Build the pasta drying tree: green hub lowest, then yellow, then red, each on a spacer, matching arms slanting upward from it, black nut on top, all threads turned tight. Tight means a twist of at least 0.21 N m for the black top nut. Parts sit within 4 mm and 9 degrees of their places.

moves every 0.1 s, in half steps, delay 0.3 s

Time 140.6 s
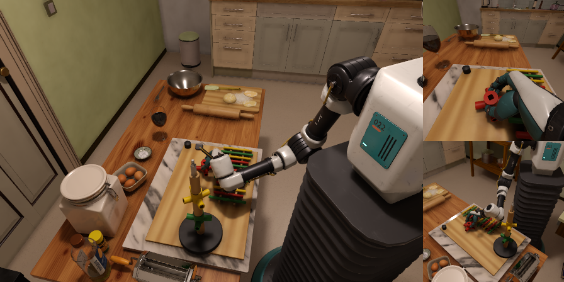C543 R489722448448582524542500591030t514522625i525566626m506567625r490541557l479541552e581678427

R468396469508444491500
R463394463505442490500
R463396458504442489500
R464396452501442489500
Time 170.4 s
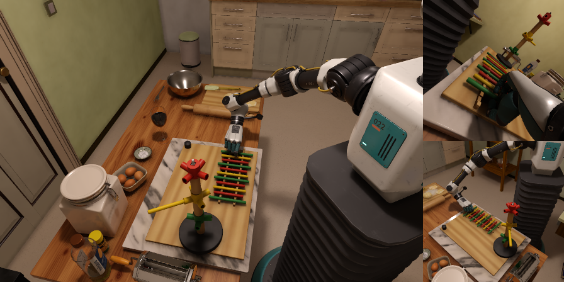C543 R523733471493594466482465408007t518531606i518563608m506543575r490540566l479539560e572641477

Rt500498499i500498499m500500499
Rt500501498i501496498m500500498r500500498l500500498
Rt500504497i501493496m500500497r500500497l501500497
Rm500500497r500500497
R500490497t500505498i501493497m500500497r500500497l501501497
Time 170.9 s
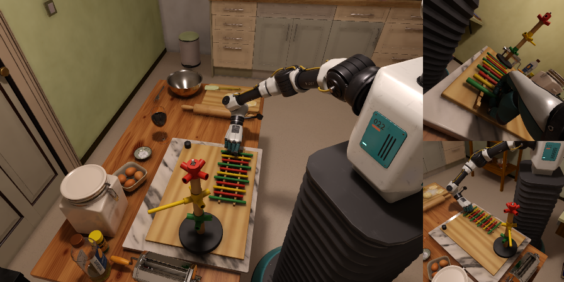C543 R523733471493594466482465408001t518535606i518559608m506543574r490540566l479539560e572641477

R500484497500502500500t501505498m500500497r500500497
R500478497m500500497r500500497l500500498
R502478496t501506498m500500497r500500497l500500498
R500480497m500500497l500500498
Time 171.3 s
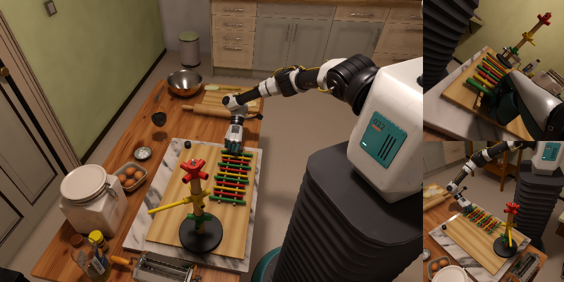C543 R523733471493594466482465408000t518535605i519557607m507543571r490540563l479540557e572640477

Rm500500497r500501497l500501498
hold
Rm500501498l500501498
Rm500501498r499501499
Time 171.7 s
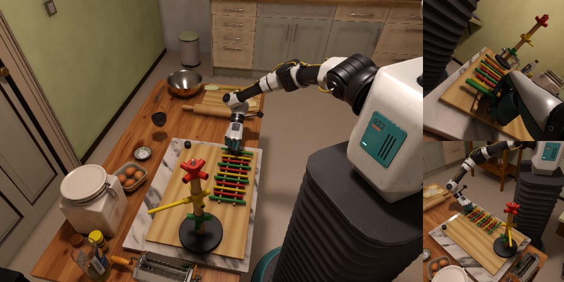C543 R523730471492594466481465408000t518536606i518557608m507543567r490540559l479540554e573636480

R502492496
R500478494
R495462491501498502500t500505498i501494497m500501499r500501499
R478456469504496502500
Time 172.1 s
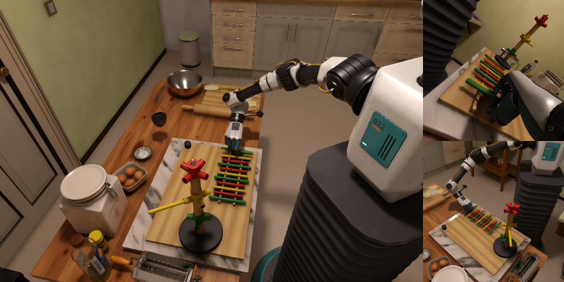C543 R523729471492594466481465408000t518536606i518557608m507544564r490541557l478541551e573636480

R459460443505496503500r500502499
R443470422504496505500i501495497
R434476412504496505500
R432480406505496506500t501504498
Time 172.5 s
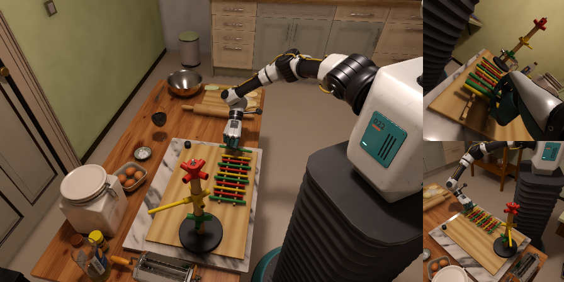C543 R520723467492594468483467407000t517536606i518557608m507545563r490542556l478541551e572628484

R432482406507498505500
R432482406505498503500
R430480407504498505500
R432480406504496505500
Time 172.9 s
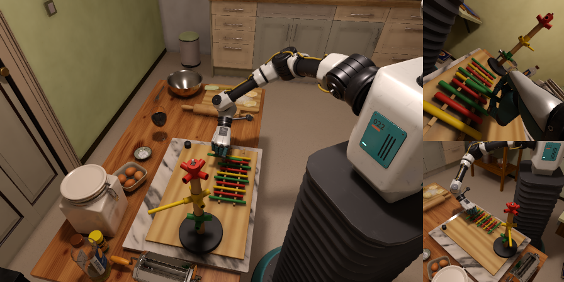C543 R506719450490595471487470406001t518535606i518557608m507545563r490543556l478541551e569626484

R433480407505498503500
R433480407505498503500
R431478409505498503500
R431478409505498503500
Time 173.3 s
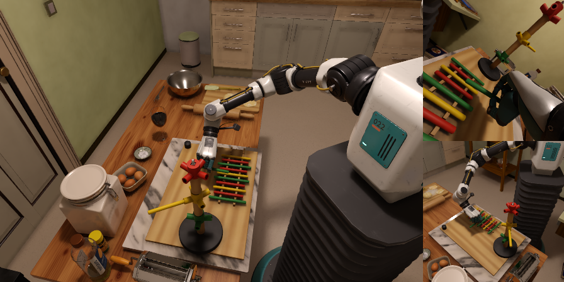C543 R491716431489596473490472405001t518535606i518557608m507545563r490543556l478541551e567638477

R431478409507498502500
R433480407507498502500
R433478407505498503500
R436478408505498503500
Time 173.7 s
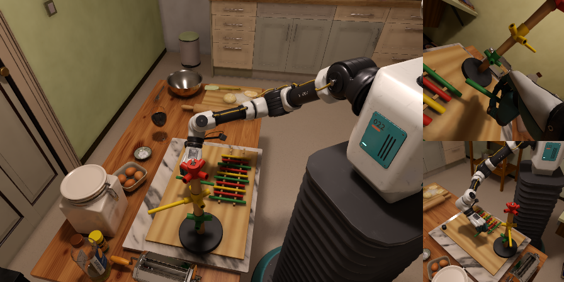C543 R477712412488596476491475404001t518535606i518557608m507545563r490543556l478541551e560654462

R437478409505498503500
R441482411505498503500
R450484419507498502500
R472488437
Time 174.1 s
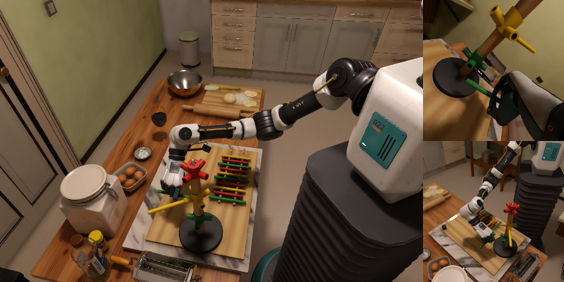C543 R463708393487597480493479403001t518535606i518557608m507545563r490543556l478541551e548662439

R489492457504500502500
R501498480
R502496493
R502496499
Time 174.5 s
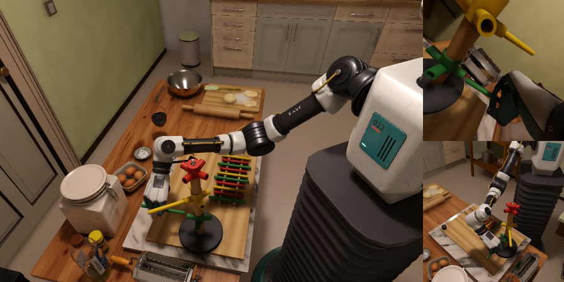C543 R453706379487598483495482402001t518535606i518557608m507545563r490543556l478541551e537660419

hold
hold
R503496497
hold
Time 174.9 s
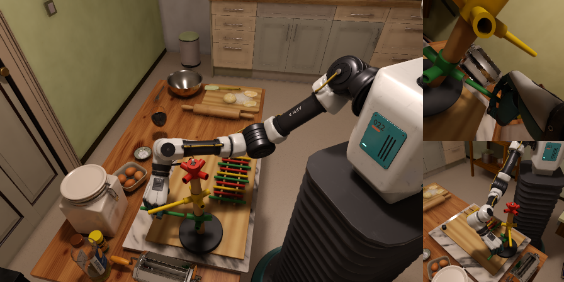C543 R453706377486598484495483402001t518535606i518557608m507545563r490543556l478541551e537660417

hold
hold
hold
R503496500
R504496502
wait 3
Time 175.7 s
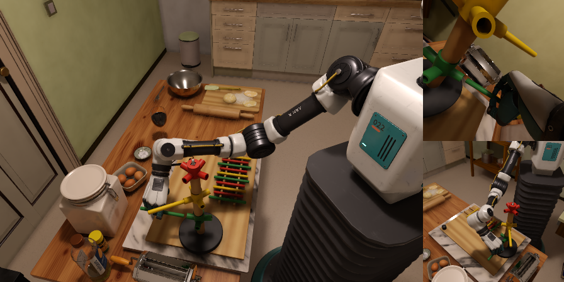C543 R453706377486598484495483402001t518535606i518557608m507545563r490543556l478541551e537660417

R510500499500498500500
R516500500
R518500500
R517498498
R514500498
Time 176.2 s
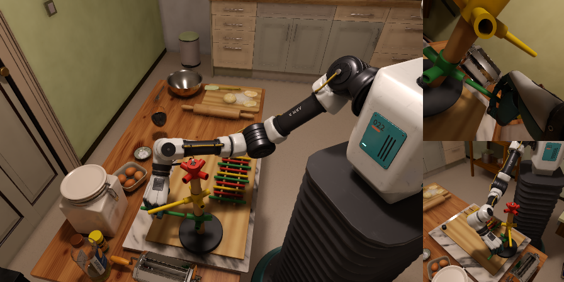C543 R454706377486598484495483402001t518535606i518557608m507545563r490543556l478541551e537661417

R513498497
R511500498
hold
hold
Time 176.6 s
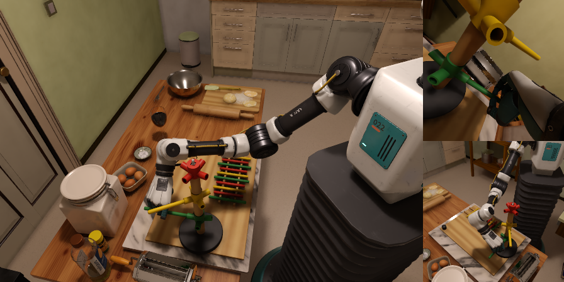C543 R457707377486598484495483402001t518535606i518557608m507545563r490543556l478541551e540663419

hold
Rt501509495i502491495m500499501r500499501
Rt502514492i503486492l500500501
R513498499491502505500t502516491i503485490m500500501
R521498500481502511500t502517491i503484490r500501499l500500499
R523500502472500511500m500501499
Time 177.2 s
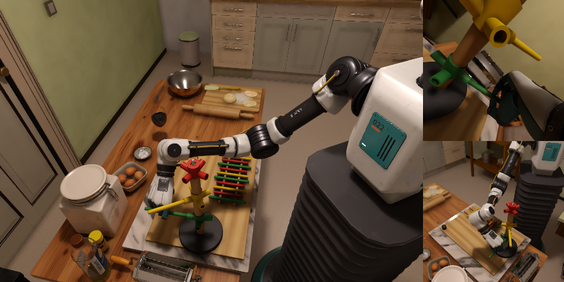C543 R457707377486598484495483402001t517535606i519557608m507545563r490543556l478541551e541663419

R520502501466496506500t503516491m500500499
R515504503464494505500
R514504501466494503500
R514502501469494503500
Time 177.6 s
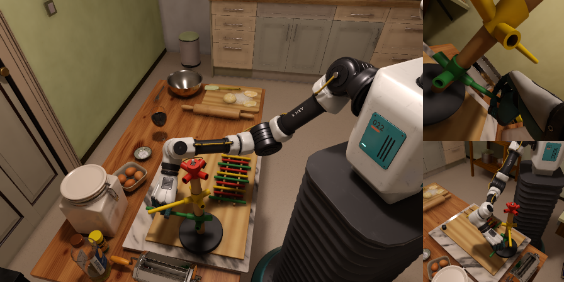C543 R459706377481594473496471404000t516536605i519557608m507545563r490543556l478541551e545665425

R511500501473494502500
R503498500483496502500
R497496500
R497496500
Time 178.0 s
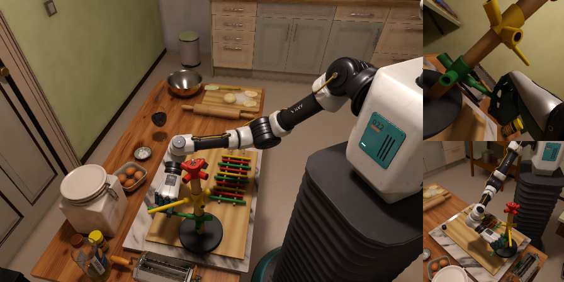C543 R460707376480585451500450414000t516536606i519557608m507545563r490543556l478541551e545663430

hold
hold
hold
R510500499510502499500
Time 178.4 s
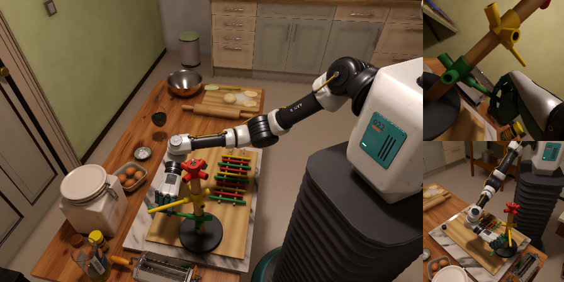C543 R460707376480581444502443418000t517536606i519557608m507545563r490543556l478541551e542662430

R519502497521504500500
R522502494530504498500
R522502494534506497500
R519500494537506497500
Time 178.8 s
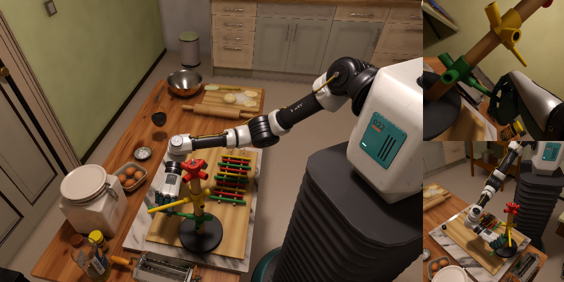C543 R460707377480583448501447415000t517536606i519557608m507545563r490543556l478541551e543662430

R517500496537506497500
R516500497531506497500
R513500497527504498500
R504500499517502498500
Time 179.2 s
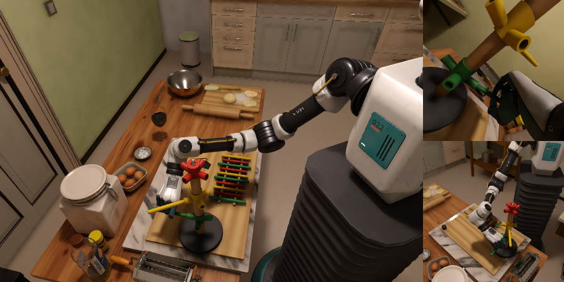C543 R462707376480593470497469405000t517536606i519557608m507545563r490543556l478541551e548666428

R499498498
R500498497503498500500
R502498496503494500500
R502498496
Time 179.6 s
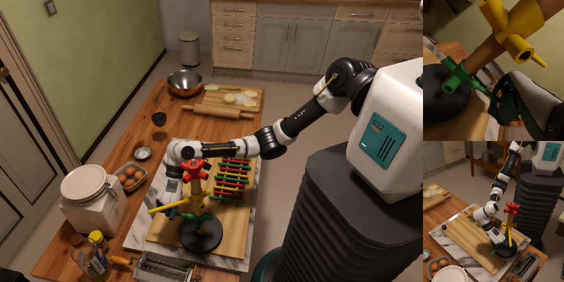C543 R462708377481597485493484402000t517536606i519557608m507545563r490543556l478541551e549668422

hold
R503498497
hold
Rt504516490
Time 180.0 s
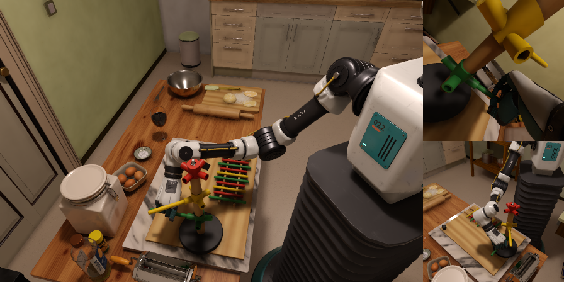C543 R462708376482597486496485401000t517536606i519556608m507545563r490543556l478541551e547667421

R503496500500500500500t502509496i501491496
R502496499500498497500t499500500i500499500
Rt500498500i500502500
R502494499500500497500t500496500i500504500
R501486502t500493500i499509499m500499503r500499502l500499501
R500470503t500492501i499508499m500499507r500497504l501498505
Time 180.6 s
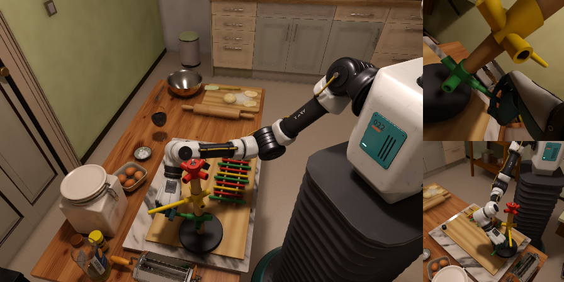C543 R462708376483597486496485401000t517536606i518557609m507545563r490543556l478541551e547667420

R505464515498502501500t500497500i499504499m500498507r500499505l501499504
R516472534496502501500t501500500m500499507r500499503l501498504
R533490556494504500500i500499500m500500505r500500502l500499504
R547508573492506499500r500500502
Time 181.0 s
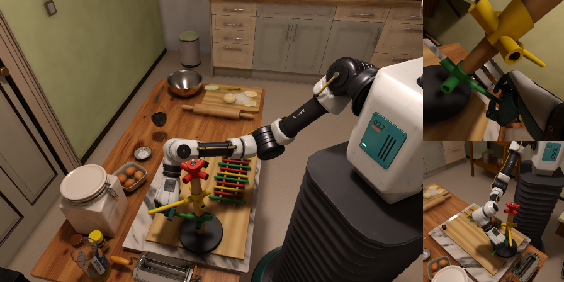C543 R462705377484598486496485401011t517528606i518565608m507544566r490542558l478540552e546666421

R556522583492506499500r500500502l500501503
R562528587493504498500r500500502l501500502
R563528585493504498500r500500502
R562528584493504498500r500500502
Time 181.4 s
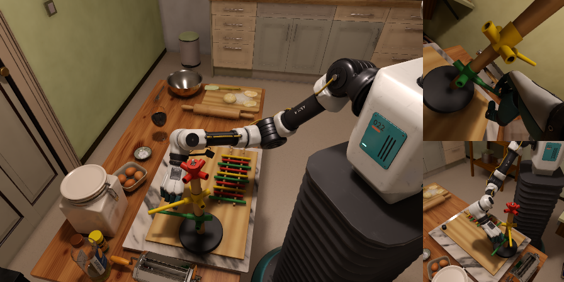C543 R468703387483597483493481402011t517528606i518565607m507543573r490541562l478539557e552666436

R561528585495502497500r500500502
R561526585495502497500m499500501
R561524585493502495500r500499501
R561522585493504495500
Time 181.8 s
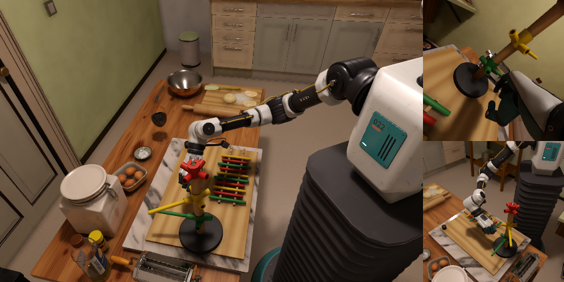C543 R480709405484596478490476403010t518529606i518565607m507543574r490541564l479539559e564658460

R560520588493502495500
R562520587495502494500
R561516585495502494500
R562514587495502494500
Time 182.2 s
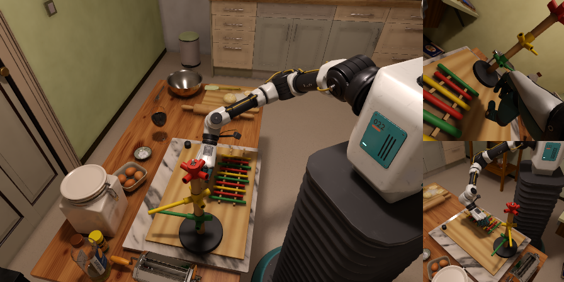C543 R493715423486596474487472405010t518528606i518565607m506543574r490540566l479539560e570641476

R559514586493502495500
R559514586493502495500
R557514581495502494500
R551516575498500494500
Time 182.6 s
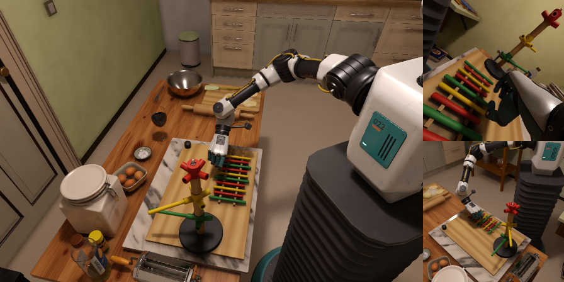C543 R506719441488595471485470406010t518528606i518565607m506543574r490540566l479539560e570627484

R543518558496500495500
R530518540497500497500
R518512521
R508504506500500497500
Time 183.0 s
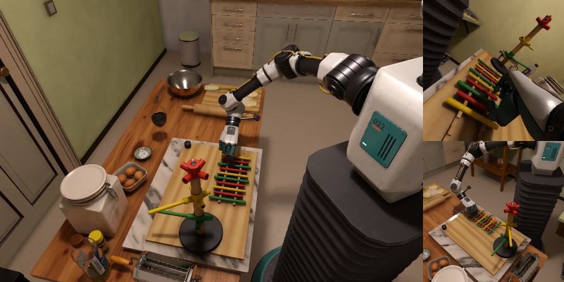C543 R517723459491594468482467407010t518528606i518565607m506543574r490540566l479539560e572625485

hold
R499496498
hold
hold
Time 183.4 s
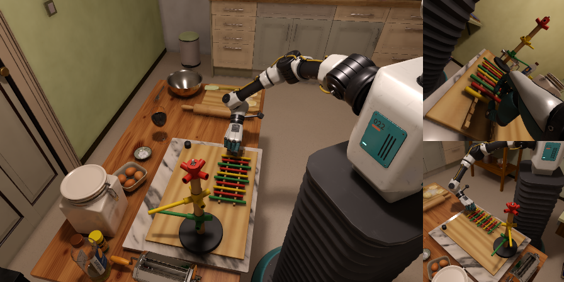C543 R522727465492594466481465408010t518528606i518565607m506543574r490540566l479539560e574630483

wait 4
R499496496
R498496494
hold
hold
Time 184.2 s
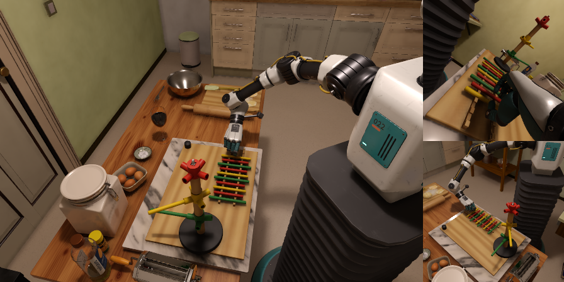C543 R522727465493594466481466408010t518528606i518565607m506543574r490540566l479539560e574630483

hold
R500512497t500502500i500499500
R500528497t500505498i500495498m500500498r500500498l500501498
R500532494t500502499i500498499m501500500r499500500l500501500
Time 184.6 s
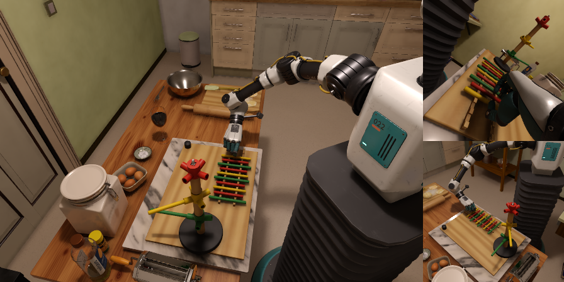C543 R522727465493594466481466408010t518528606i518565607m506543574r490540566l479539560e574630483

R500522494t500505498i501495498m500500498r500500498l500501498
R500510497t500499500i500500501m500500501r500500501l500500501
Rt500503499i500497499m500500498r500500499l500500499
Rt500498502i500502502m500500502r500500502l500500501
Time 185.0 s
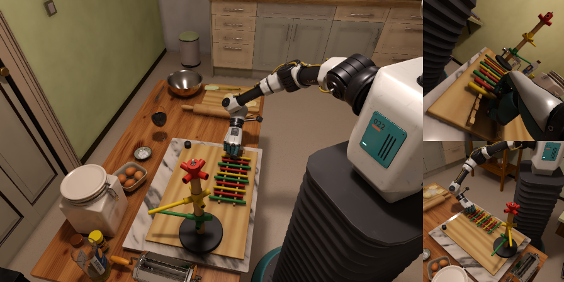C543 R522732465493594466481465408006t518532605i518562606m506543573r490540565l479539559e574637480

Ri500502501r500500501
hold
Rt500504500i500495500
Rt500505500i500495500
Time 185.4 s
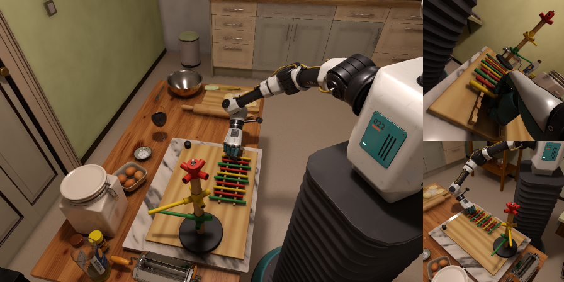C543 R522733465493594466481465408004t518533606i518561607m506543573r490540565l478539559e574639479

Ri500495500
Rt500499500i500499500
Rt500500498i500497498m500501499
Rt500503497i501495497m500500497r500500497l501500498
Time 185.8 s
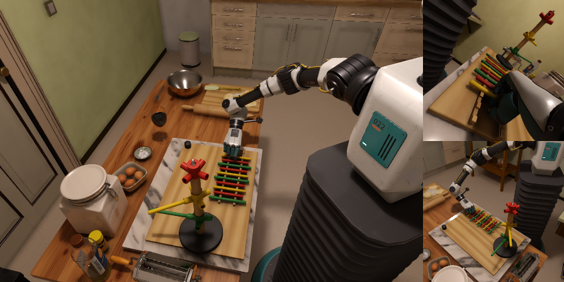C543 R522733465493594466481466408001t518535607i518559608m506543574r490540566l478540559e574639479

Rt500506497i501494497
Rt501505498m500500497r500500497l501501497
R500492497t501505498i501494497m500500497r500500497
R500484497t501505498m500500497r500500497l500500498
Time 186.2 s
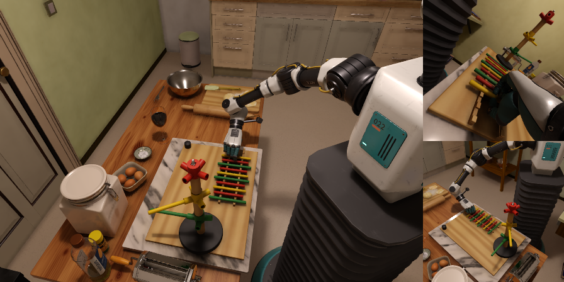C543 R522733465493594466481466408000t518535605i518558607m506543572r490540564l479540558e574639479

R500478497i501494497m500500497r500500497l500500498
R500478497m500500497r500500497l500500498
R502482496t500506498i501493497m500500497l500501498
Rm500500497r500501498l500501498
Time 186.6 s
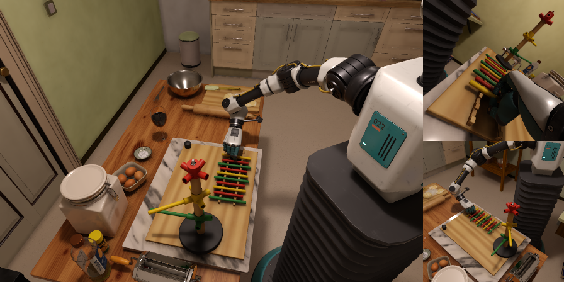C543 R521732465493594466481466408000t518536605i518557607m506543569r490540561l479540555e574638480

hold
R500496497m500501498r500501498l500501498
hold
R500492497
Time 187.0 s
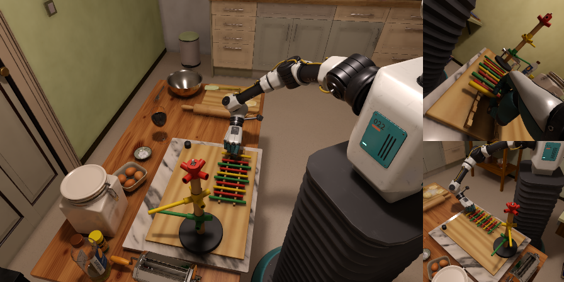C543 R522730465493594466481466408000t518536606i518557608m506543565r490540558l478541553e574634482

R497478497502500499500t501505498i501494497m500501499r499502499
R493462492505498496500
R471454475513496491500
R445456455521496484500
R428462438524498485500i501495497
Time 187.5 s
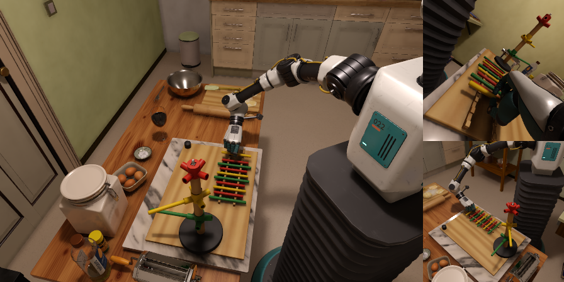C543 R521727465493594467481466408000t518536606i518557608m506545563r490542556l478542551e574632482

R421466428524502487500
R423464424522504492500t500504498
R425458422520508496500
R429452421520514499500
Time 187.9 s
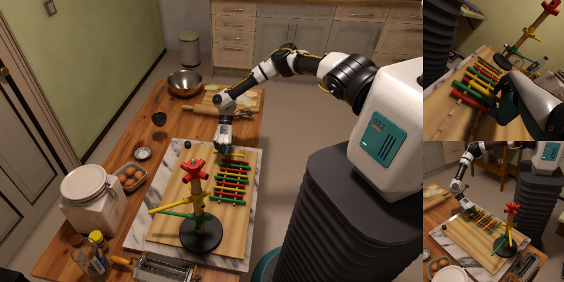C543 R510720456504598480481481404000t518536606i518557608m506545563r490543556l478542551e568623484

R432446419518520503500
R436440420514524507500
R440434422511528509500
R446428425510532512500
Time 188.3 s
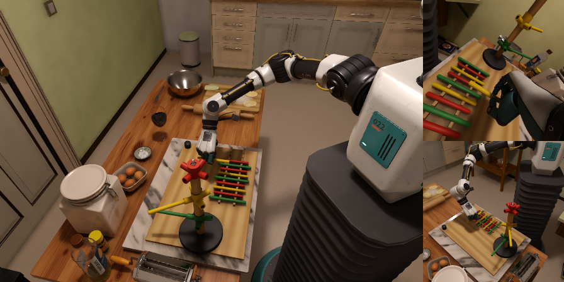C543 R495711441506600494474496404001t518536606i518557608m506545563r490543556l478542551e565628482

R451426426509536513500
R454422426504542517500
R458424430500546518500
R465426432499548520500
